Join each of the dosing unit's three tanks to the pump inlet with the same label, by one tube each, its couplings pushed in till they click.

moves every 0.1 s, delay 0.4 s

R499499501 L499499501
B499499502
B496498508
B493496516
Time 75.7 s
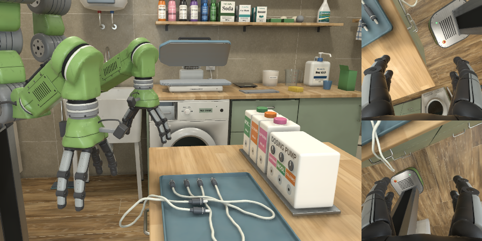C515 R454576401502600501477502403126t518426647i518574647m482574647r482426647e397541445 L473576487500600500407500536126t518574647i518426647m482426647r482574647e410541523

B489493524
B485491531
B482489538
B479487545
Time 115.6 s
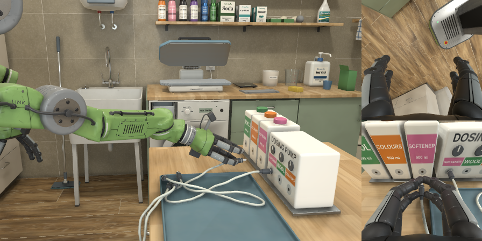C515 R544587472590542510511500401000t518497647i518507648m482511646r482487647e436538413 L377594466500600500452500413126t518574647i518426647m482426647r482574647e333559410

R509498500500500501500
R505498499500500498500
R503499498500500494500
R502499499501500490500
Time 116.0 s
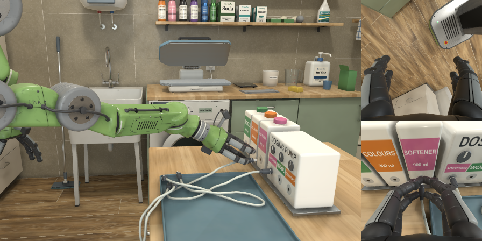C515 R553587473588548508509500400000t518498647i518507648m482511646r482487646e443538417 L377594466500600500452500413126t518574647i518426647m482426647r482574647e333559410

R502500500502500487500
R502499500502500486500r500534480
R504498500501500489500
R506497500501500493500
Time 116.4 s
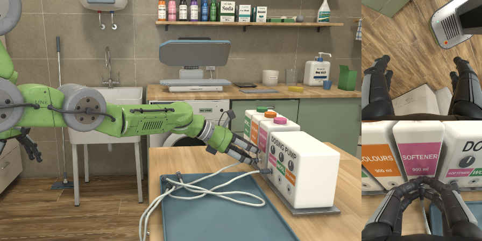C515 R556587473589545507508500400000t518498647i518507648m482511646r482488646e444539418 L377594466500600500452500413126t518574647i518426647m482426647r482574647e333559409

R510496500
R513496500500500497500
Rm500469481r500532481
Rt500523484m500474484r500525484
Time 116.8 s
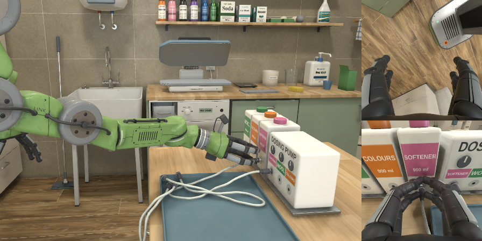C515 R556587473595530508508500400000t518498647i518507648m482511645r482488646e442546417 L377594466500600500452500413126t518574647i518426647m482426647r482574647e333559409

hold
hold
Rt500523485i500464476r500525485
hold
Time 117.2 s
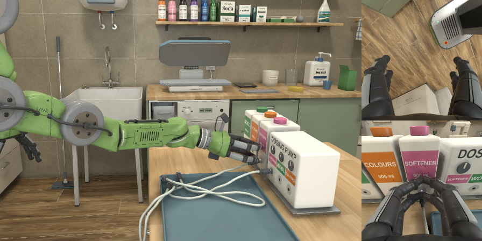C515 R558585473596526508508500400000t518498647i518507647m482505643r482495643e444547418 L376594466500600500452500413126t518574647i518426647m482426647r482574647e333559409

hold
R504502500
R502501499
R500500499
R499499499500500500500i500465476m500475485
Rt500514490i500475484m500483491r500516491
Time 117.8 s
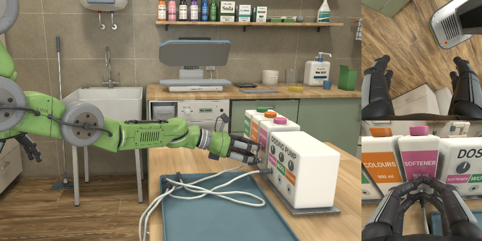C515 R558585473596526508508500400000t518497646i518506647m482505643r482495643e444547418 L376594466500600500452500413126t518574647i518426647m482426647r482574647e333559410

R499499499t500497497i500497495m500501499r500498499
Rt500484500i500513499m500514503r500485503
Rt500485501i500516501m500515503r500485503
Rr500488503
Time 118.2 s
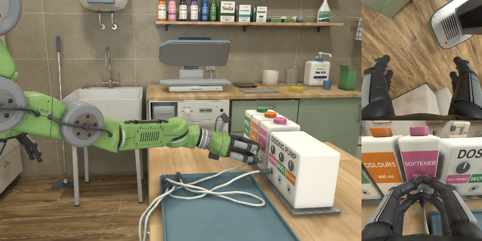C515 R558585473596526508508500400000t518497646i518506647m482505643r482495643e443547418 L377594467500600500452500413126t518574647i518426647m482426647r482574647e333559410

hold
Rt500498501
R498499499t500499500
R496502498500500501500
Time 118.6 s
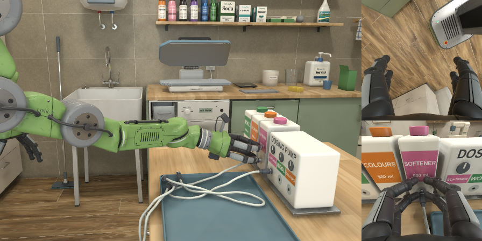C515 R558585473596526508508500400015t518483646i518514646m482515645r482484645e443547418 L377594466500600500451500413126t518574647i518426647m482426647r482574647e333559409

R495505498500499503500
R494507498500499504500
R494506498500499503500
R496503499
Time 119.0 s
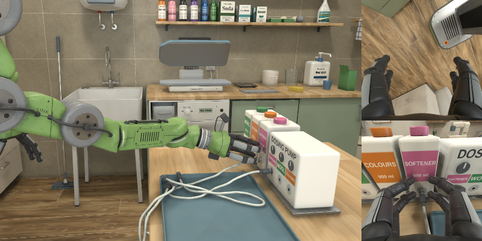C515 R557585473596526508508500400026t518479647i518521647m482520646r482479646e443547418 L377594466500600500452500413126t518574647i518426647m482426647r482574647e333559409

R498501499
hold
hold
R499499498500499499500i500498500m500499500r500501500
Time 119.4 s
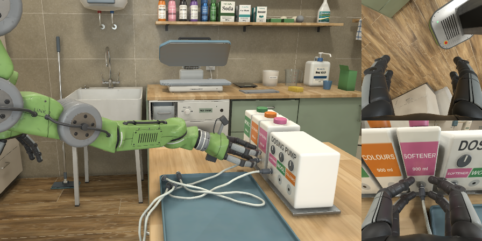C515 R555588473595531509509500400026t518479646i518521647m482520646r482479646e442547417 L377594466500600500452500413126t518574647i518426647m482426647r482574647e333559409

R498498498500498498500t500506499i500491498m500492498r500508498
R498498498501498496500t500502500i500498500m500499500r500502500
R499498498501497494500t500504499i500494498m500494498r500506498
R499499497501497495500t500499501i500503501m500502501r500498501
R499499498500498497500
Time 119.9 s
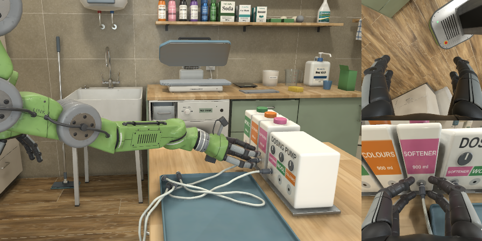C515 R555588473595530510510500401026t518479646i518521647m482520646r482479646e441547416 L377594467500600500452500413126t518574647i518426647m482426647r482574647e333559409

R499498498500499498500i500503501
hold
hold
Rt500503500i500497500m500498500r500502500
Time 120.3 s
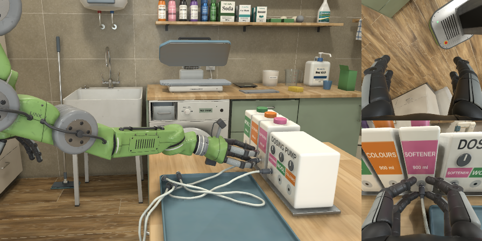C515 R555588473596524514514500401017t518483646i518515645m482515645r482485645e440550414 L377594466500600500452500413126t518574647i518426647m482426647r482574647e333559409

Rt500506500i500495500m500496500r500504500
Rm500496500r500505500
Rt500506500i500495500m500496500r500505500
Rt500506500i500495500m500496500r500499500
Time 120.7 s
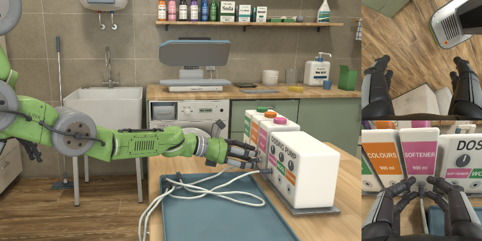C515 R555588472596523514515500401021t518481647i518518647m482518646r482482646e440551414 L377594466500600500452500413126t518574647i518426647m482426647r482574647e333559409

Rt500506500i500495500m500501500r500499500
Rt500506500i500495500m500501500
Ri500495500m500501500
Rt500502499i500498499m500498499r500503499
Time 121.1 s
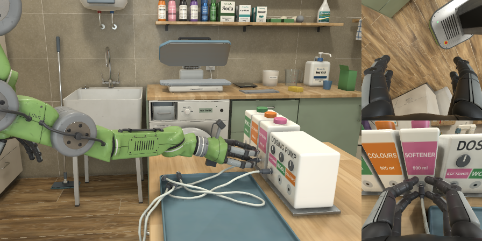C515 R555588472596523515515500401010t518488647i518513647m482514646r482486647e440551414 L377594466500600500452500413126t518574647i518426647m482426647r482574647e333559409

Rt500507497i500491496m500490497r500511497
Rt500513493i500482491m500481492r500520492
Rt500519489i500473484m500473486r500527486
Ri500473484m500473486r500527486
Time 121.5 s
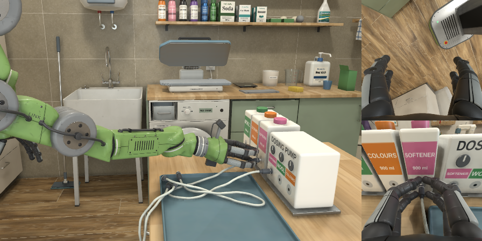C515 R555588472596523514515500401000t518494647i518508647m482515647r482484647e440551414 L377594466500600500452500413126t518574647i518426647m482426647r482574647e333559409

Rm500473486r500527486
hold
Rt500520488i500470481m500470483r500530483
R499498500500502501500t500522486i500468479m500468481r500533481
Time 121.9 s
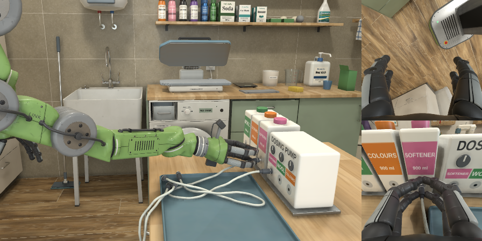C515 R555588472596523515515500401000t518497646i518507646m482512646r482487646e440551414 L377594466500600500452500413126t518574647i518426647m482426647r482574647e333559409

R499497501500503503500m500467480r500533480
R500495501500505505500t500522486i500467478r500534480
R501495502500505506500
R503495502500504503500
R506496501500502500500
R509496500
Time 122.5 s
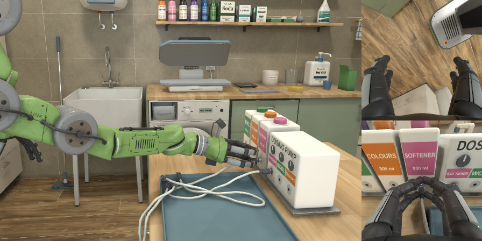C515 R555588473596525512513500401000t518497646i518507646m482511646r482487646e440550415 L377594466500600500452500413126t518574647i518426647m482426647r482574647e333559409

R510496500
R509496500m500467481r500533481
hold
hold
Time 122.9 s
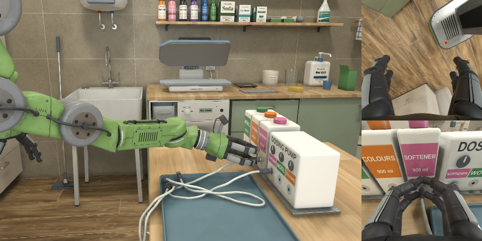C515 R556587473595529507507500400000t518497646i518507646m482511645r482488646e443547418 L377594466500600500452500413126t518574647i518426647m482426647r482574647e333559409

hold
hold
hold
R502496499
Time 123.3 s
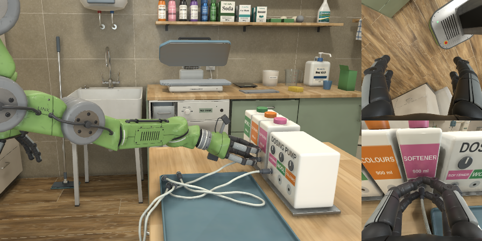C515 R557587473595530507507500400000t518497646i518507646m482511645r482488646e444546419 L377594466500600500452500413126t518574647i518426647m482426647r482574647e333559409

R500496499
R498496499
R496497499i500468479m500468481
R496497499t500513492i500478487m500477488r500524488
Rt500495499i500498497m500495497r500506497
